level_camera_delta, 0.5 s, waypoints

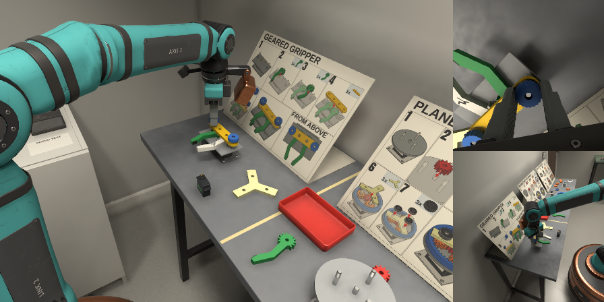R -21 479 782, 0 100 0, 0 0 100, 28. Camera 568, 2 61 79, 100 -3 0

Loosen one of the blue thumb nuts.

R501499500500355500494
